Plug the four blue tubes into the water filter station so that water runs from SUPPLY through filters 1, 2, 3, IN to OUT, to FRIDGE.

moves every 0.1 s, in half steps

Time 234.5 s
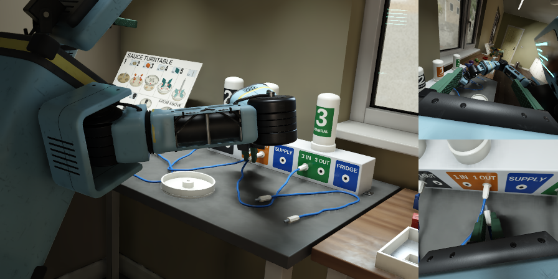C515 R541602590523583551591500459013e537549487 L444512589587507451451498413110e371580624

R427484568500524500500e475478593
R426490570500526500500
R428492571500526500500
R434500571500524500500
R448512567500522500500
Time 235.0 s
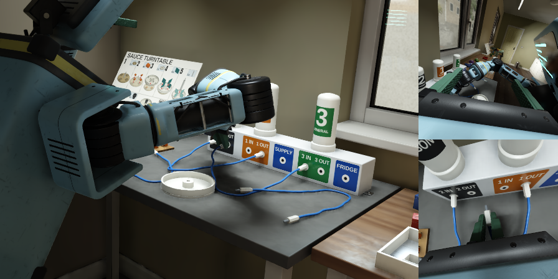C515 R521600610534583544579500438013e528546514 L444512589587507451451498413110e371580624

R472520552500514500500
R495526534
R505518516502502501500
hold
hold
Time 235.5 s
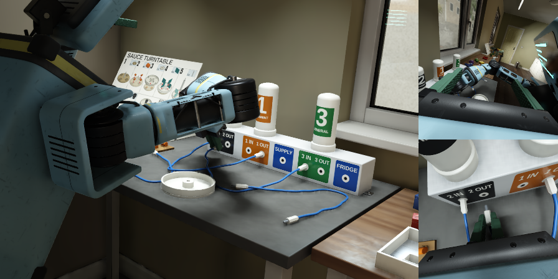C515 R518604618537583542574500433013e522549524 L444512589587507451451498413110e371580624

hold
R508498507
R516496516
R517498518e492494512
R515498518e489494513
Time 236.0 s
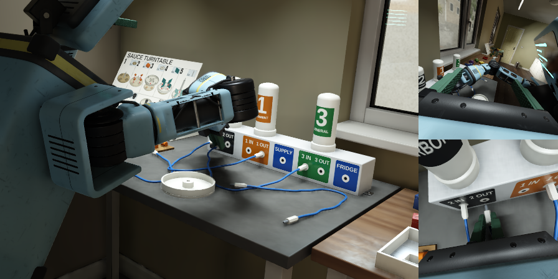C515 R521604621537583542574500433013e521548525 L444512589587507451451497413110e371580624

R514498515e492500512
R511502512e495506509
R511500512
R511500512
R509498509
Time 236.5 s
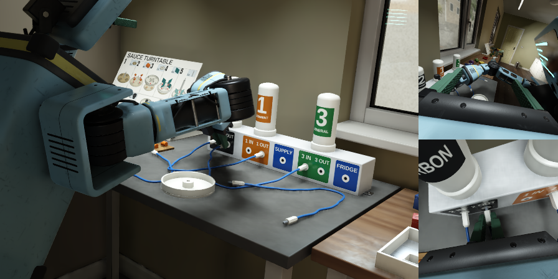C515 R524603624537583541574500433013e520549527 L444512589587507451451498413110e371580624

hold
R507498504503500497500
hold
hold
R511498512
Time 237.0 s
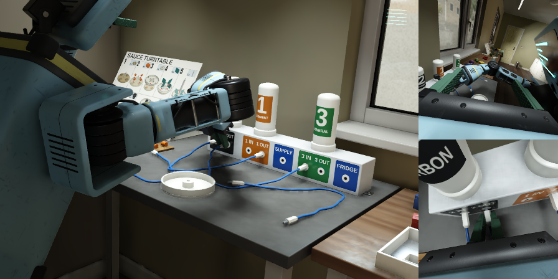C515 R524604624537583542575500434013e520549527 L444512589587507451451498413110e371580624

R516498516505502497500
R515498518
R516498516
R514498515
hold
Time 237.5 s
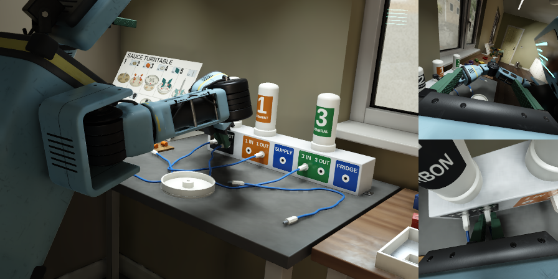C515 R525604625537583541574500433013e519550528 L443512588587507451451498413110e371580624

hold
R513498513
R506498506503500497500
R500498500503500499500
R499498497500500500500
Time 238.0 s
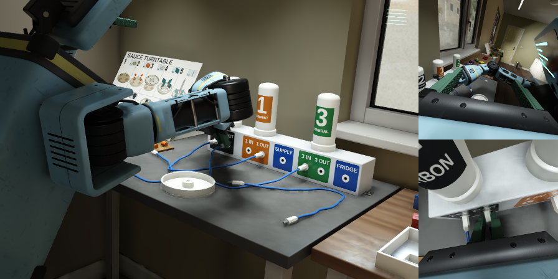C515 R525604625538583542574500433013e519549528 L444512589587507451451497413110e371580624

R497498497
hold
hold
R498500499500500500517
R500500500
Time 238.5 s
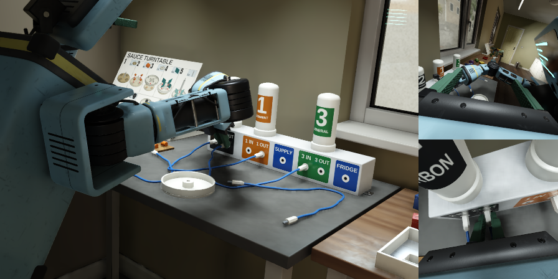C515 R525604625537583541574500433021e519549528 L444512589587507451451497413110e371580624

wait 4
R500500500
hold
hold
R491478491499500502503
R480456477499498502500
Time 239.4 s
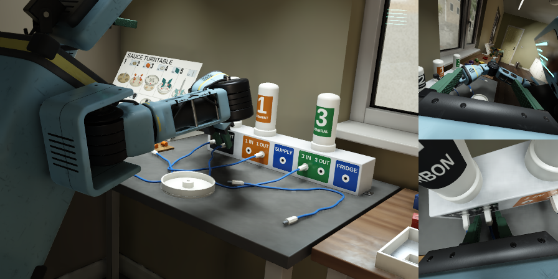C515 R524602625537583541574500433033e519549527 L444512589587507451451497413110e371580624

R482446466499488502500
R487454464497478501500
R497468465498470499500
R504482468500464500500
R508488469500462500500
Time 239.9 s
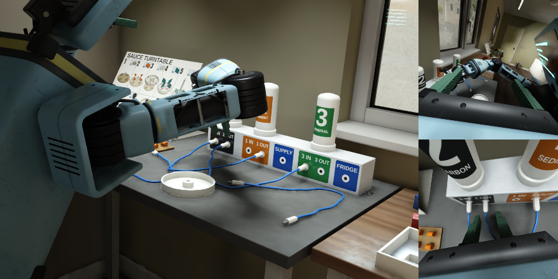C515 R521592615526584548587500451033e527544515 L444512589587507451451497413110e371580624

R509492472500462500500
R508494471500462500500
R508494469500462500500
R511496468500462500500e518508458
R511496468500462500500e516508459
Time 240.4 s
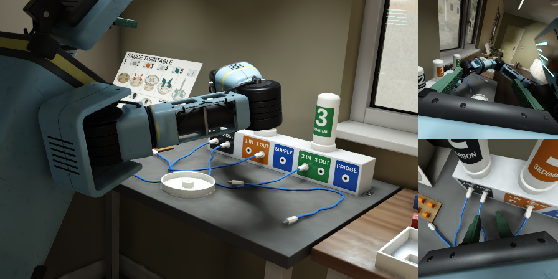C515 R524590607508584554599500486033e533546502 L444512589587507451451497413110e371580624

R511498466500464500500e515508456
R512500464500464500500e513514460
R513500462500462500500
R515502461500462500500
R515504461500462500500
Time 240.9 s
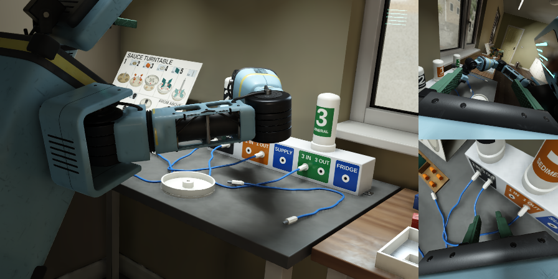C515 R527590596488584553598500522033e537550491 L444512589587507451451498413110e371580624

R514506458498462499500
R515508456499462497500
R517508455501462498500
R520510454500462500500
R520512452498464499500
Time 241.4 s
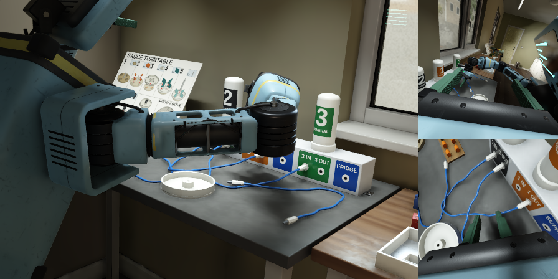C515 R531592584470584545583500555033e538555484 L444512589587507451451498413110e371580624

R518514451498462499500
R520514452500462500500
R520514452500462500500
R521516450498462499500
R523514449500462500500e499500489
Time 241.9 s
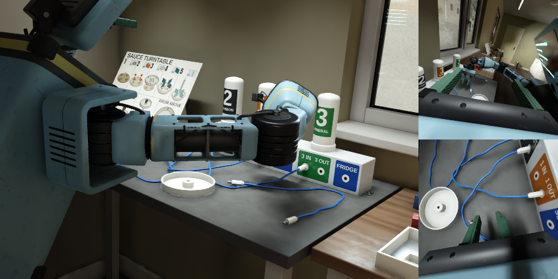C515 R536596571456584531558500581033e539558480 L444512589587507451451497413110e371580624

R523516449500462500500
R521516450501464498500
R520518454498466499500
R518510464498474499500
R513508475500482500500
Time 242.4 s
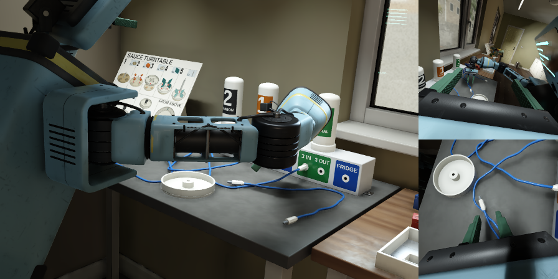C515 R542599558449584516530500595033e539559479 L444512589587507451451497413110e370580624

R505504485500490500500
R501502496
hold
hold
R484510503494498500500
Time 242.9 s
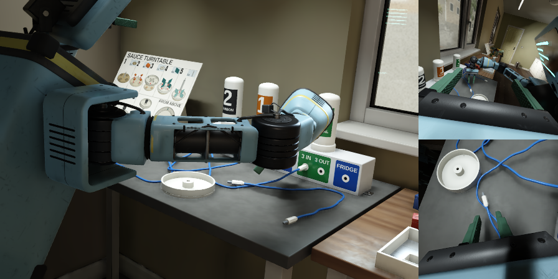C515 R543600556448584514526500597033e539559479 L444512589587507451451497413110e370580624

R465522503489494501500
R451532507484490503500
R447534508482490504500
R456534504487492502500
R470532501
